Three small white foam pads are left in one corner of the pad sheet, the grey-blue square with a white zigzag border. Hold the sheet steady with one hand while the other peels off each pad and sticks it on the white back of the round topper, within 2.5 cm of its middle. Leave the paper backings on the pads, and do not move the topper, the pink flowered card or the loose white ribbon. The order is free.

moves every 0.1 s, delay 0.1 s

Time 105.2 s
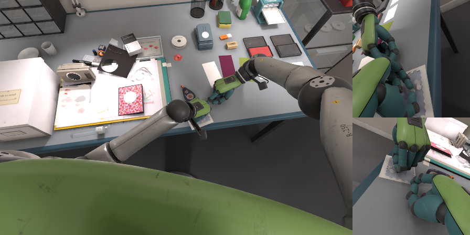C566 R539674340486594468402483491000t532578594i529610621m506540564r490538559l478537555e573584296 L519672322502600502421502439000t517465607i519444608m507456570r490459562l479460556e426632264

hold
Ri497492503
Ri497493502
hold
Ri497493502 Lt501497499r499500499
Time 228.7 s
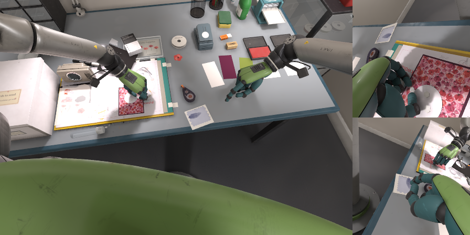C566 R555647333488594468402485491000t532578594i528609621m506540564r490538559l478537555e602560288 L453671347500600500411500545004t517467606i518439608m507456574r490460566l479461559e393560322

hold
hold
hold
hold
hold
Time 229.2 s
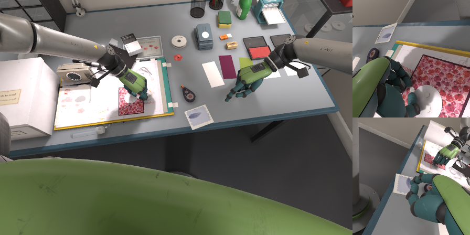C566 R555647333488594468402485491000t532578594i528609621m506540564r490538559l478537555e602560288 L453671347500600500411500545004t517467606i518439608m507456574r490460566l479461559e393560322

hold
hold
hold
hold
hold
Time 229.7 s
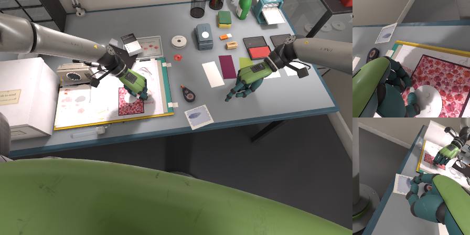C566 R555647333488594468402485491000t532578594i528609621m506540564r490538559l478537555e602560288 L453671347500600500411500545004t517467606i518439608m507456574r490460566l479461559e393560322

hold
hold
hold
hold
hold
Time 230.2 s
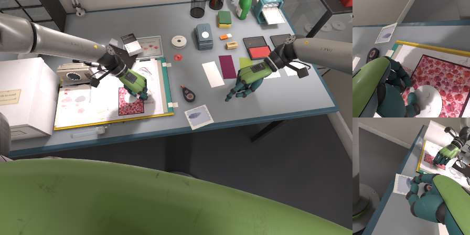C566 R555647333488594468402485491000t532578594i528609621m506540564r490538559l478537555e602561288 L453671347500600500411500545004t517467606i518439608m507456574r490460566l479461559e393560322

hold
hold
hold
hold
hold
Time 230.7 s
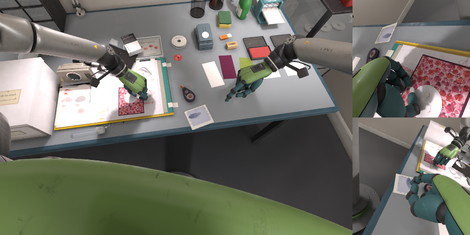C566 R555647333488594468402485491000t532578594i528609621m506540564r490538559l478537555e602561288 L453671347500600500411500545004t517467606i518439608m507456574r490460566l479461559e393560322

hold
hold
hold
hold
hold
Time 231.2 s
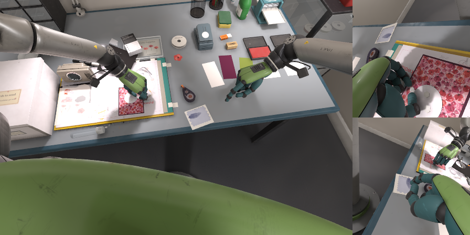C566 R555647333488594468402485491000t532578594i528609621m506540564r490538559l478537555e602560288 L453671347500600500411500545004t517467606i518439608m507456574r490460566l479461559e393560322

hold
hold
hold
hold
hold
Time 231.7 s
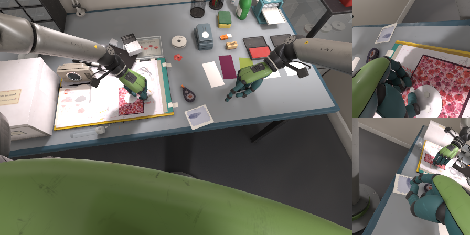C566 R555647333488594468402485491000t532578594i528609621m506540564r490538559l478537555e602561288 L453671347500600500411500545004t517467606i518439608m507456574r490460566l479461559e393560322

hold
hold
hold
hold
hold
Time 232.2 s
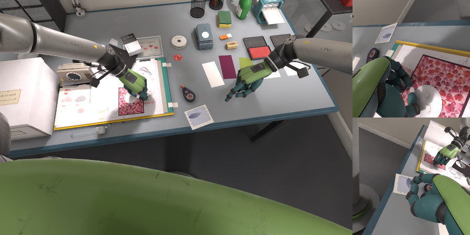C566 R555647333488594468402485491000t532578594i528609621m506540564r490538559l478537555e602561288 L453671347500600500411500545004t517467606i518439608m507456574r490460566l479461559e393560322

L501500500e498504498
L501501500e497505497
Le497505497
hold
L500501500e497504498
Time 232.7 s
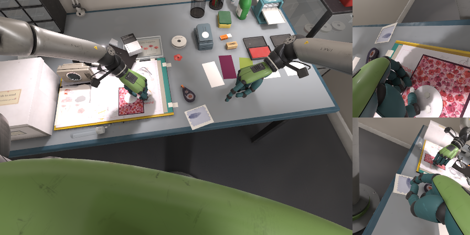C566 R555647333488594468402485491000t532578594i528609621m506540564r490538559l478537555e602561288 L453671347500600500411500545004t517467606i518439608m507456574r490460566l479461559e392562321

Le497505497
hold
hold
L500501500
hold
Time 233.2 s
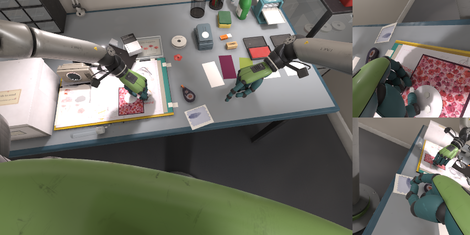C566 R555647333488594468402485491000t532578594i528609621m506540564r490538559l478537555e602561288 L453671347500600500411500545004t517467606i518439608m507456574r490460566l479461559e392563320

hold
hold
hold
hold
Lt501501500
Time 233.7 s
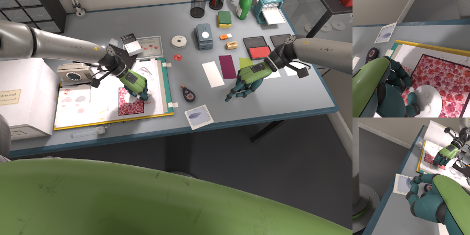C566 R555647333488594468402485491000t532578594i528609621m506540564r490538559l478537555e602560288 L453671347500600500411500545004t517467606i518439608m507456574r490460566l479461559e392563320

hold
hold
hold
hold
Lt499500501
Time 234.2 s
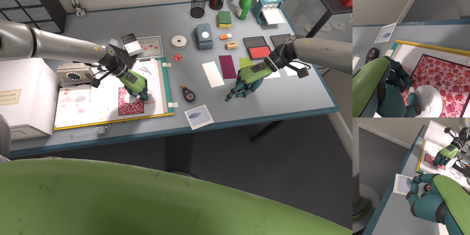C566 R555647333488594468402485491000t532578594i528609621m506540564r490538559l478537555e602560288 L453671347500600500411500545005t518467606i518439608m507456574r490460566l479461559e392563320

hold
hold
hold
hold
hold
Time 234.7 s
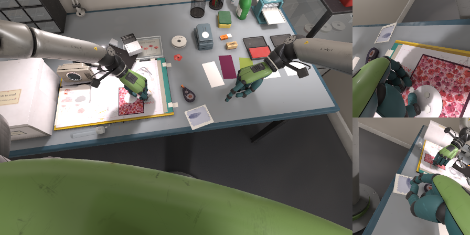C566 R555647333488594468402485491000t532578594i528609621m506540564r490538559l478537555e602560288 L453671347500600500411500545005t517467606i518439608m507456574r490460566l479461559e392563320

hold
hold
hold
hold
hold
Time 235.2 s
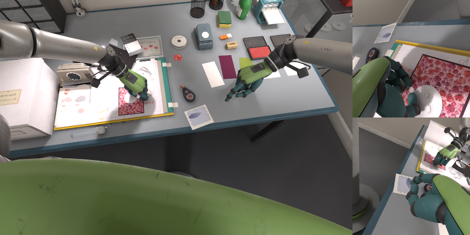C566 R555647333488594468402485491000t532578594i528609621m506540564r490538559l478537555e602560288 L453671347500600500411500545005t517467606i518439608m507456574r490460566l479461559e392563320

L500500500
hold
L501500499
hold
Lt501500500
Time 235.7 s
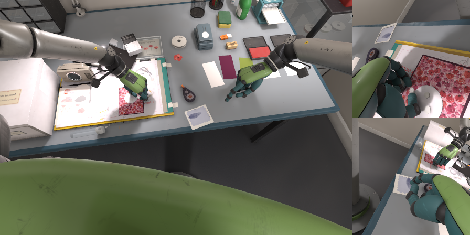C566 R555647333488594468402485491000t532578594i528609621m506540564r490538559l478537555e602560288 L453671347500600500411500545005t517467607i518439608m507456574r490460566l479461559e392563320

L501500500
hold
L502500500
hold
L501500499t499500500
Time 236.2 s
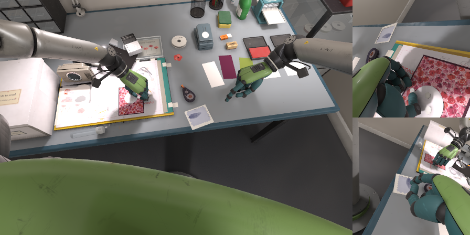C566 R555647333488594468402485491000t532578594i528609621m506540564r490538559l478537555e602561288 L454671347500600500411500545005t518467607i518439608m507456574r490460566l479461559e392563320

hold
hold
hold
hold
hold
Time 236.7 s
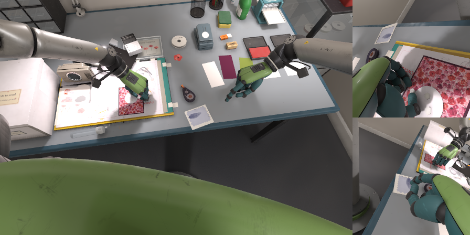C566 R555647333488594468402485491000t532578594i528609621m506540564r490538559l478537555e602561288 L454671347500600500411500545005t517467607i518439608m507456574r490460566l479461559e392563320

hold
hold
hold
hold
hold
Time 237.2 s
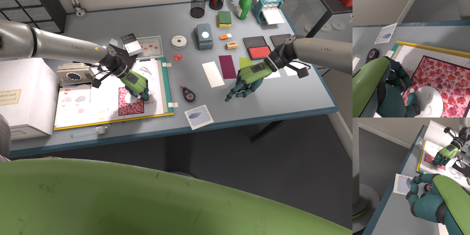C566 R555647333488594468402485491000t532578594i528609621m506540564r490538559l478537555e602561288 L454671347500600500411500545005t517467607i518439608m507456574r490460566l479461559e392563320

hold
hold
hold
hold
hold
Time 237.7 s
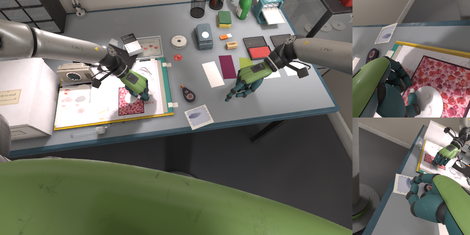C566 R555647333488594468402485491000t532578594i528609621m506540564r490538559l478537555e602561288 L454671347500600500411500545005t517467607i518439608m507456574r490460566l479461559e392563320

hold
L501500500
hold
L501500500
L501500500
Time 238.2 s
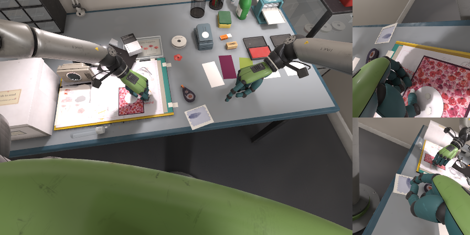C566 R555647333488594468402485491000t532578594i528609621m506540564r490538559l478537555e602561288 L454671347500600500411500545005t517467607i518439608m507456574r490460566l479461559e392563320

hold
L501500500
hold
hold
hold
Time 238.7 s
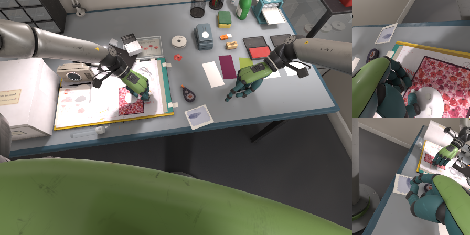C566 R555647333488594468402485491000t532578594i528609621m506540564r490538559l478537555e602561288 L455671347500600500411500545005t517467607i518439608m507456574r490460566l479461559e392563321

hold
hold
hold
hold
hold
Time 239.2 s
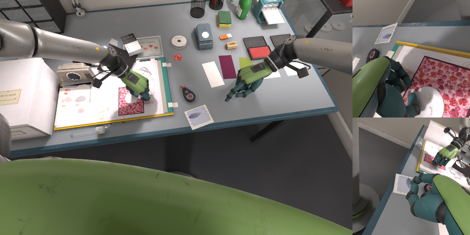C566 R555647333488594468402485491000t532578594i528609621m506540564r490538559l478537555e602561288 L455671347500600500411500545005t517467607i518439608m507456574r490460566l479461559e392563321

hold
hold
hold
hold
hold
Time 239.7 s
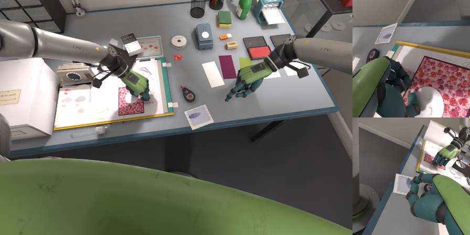C566 R555647333488594468402485491000t532578594i528609621m506540564r490538559l478537555e602561288 L455671347500600500411500545005t517467607i518439608m507456574r490460566l479461559e392563321

hold
hold
hold
hold
hold
